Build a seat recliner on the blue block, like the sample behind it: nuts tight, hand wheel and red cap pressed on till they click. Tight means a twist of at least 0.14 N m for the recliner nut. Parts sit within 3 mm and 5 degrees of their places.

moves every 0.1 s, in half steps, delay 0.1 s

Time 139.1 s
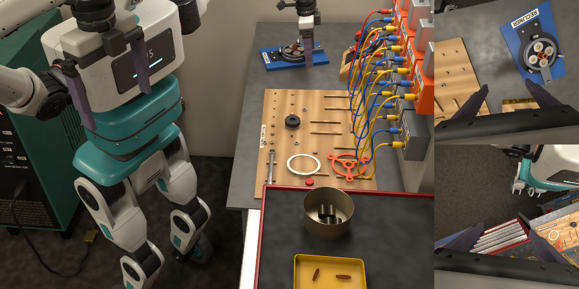C541 R444629425500600500564500577128e376591415 L569720607513599500521497598105e489652634

L478500392498522503500
L477500394498522503500
L477500394499522504500
L480500393499520504500
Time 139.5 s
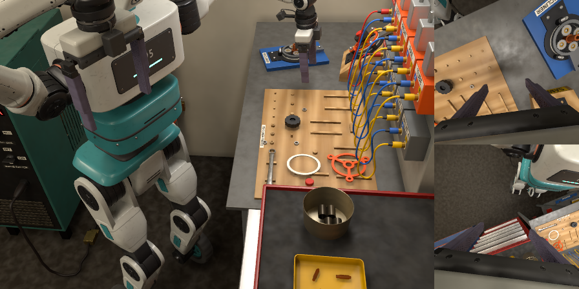C541 R444629425500600500564500577128e376591415 L564719582511599498537498593105e496651631

L480502393498520503500
L479500395499522502500
L479500395499522502500
L478500392498520503500
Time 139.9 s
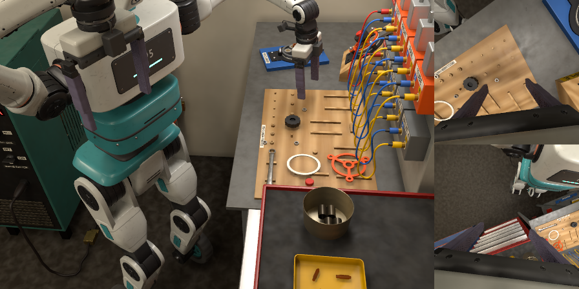C541 R444629425500600500564500577128e376591415 L560720559509600497552498585105e509649624

L478500392498520503500
L479500395499522502500
Re500500500 L479500395499522502500e558488428
L480500393498522503500
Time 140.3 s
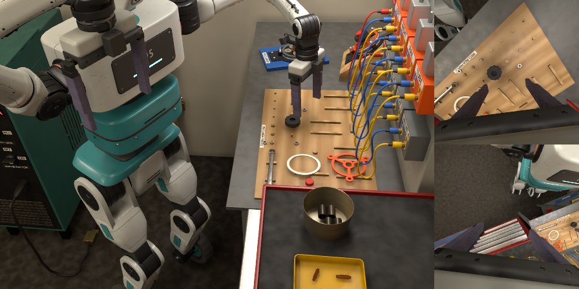C541 R444629425500600500564500577128e376591415 L555720535506600495565500576105e524647610

L480498393496520502500
L479500395497520501500
L479504395497520501500
L479510395496518502500e530492407
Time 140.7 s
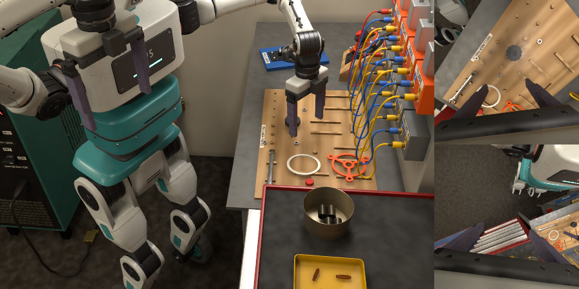C541 R444629425500600500564500577128e376591415 L551720508503600493578502563105e538645586

L480524403498522503500e524502410
L484534415497524501500e516514422
L488540446497522501500e507516450
L495538475497516501500
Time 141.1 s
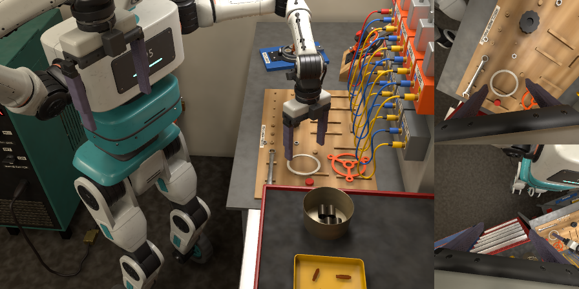C541 R444629424500600500564500577128e376591415 L547726490501600492586504551105e542646571

L500522493497508501500
L500506500
L500500500498500499500
hold
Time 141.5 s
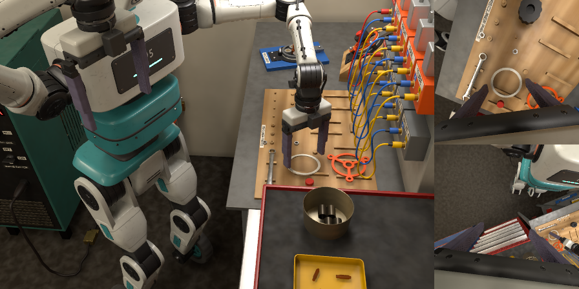C541 R444629425500600500564500577128e376591415 L547730489500600491589504546105e542648568

hold
L500510500498500499500
L499520497
L499524497498500499500
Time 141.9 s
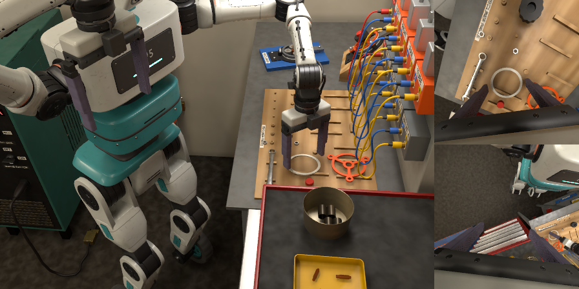C541 R444629425500600500564500577128e376591415 L547732488500600490589504546105e542649568

L499520497
L498512499
hold
hold
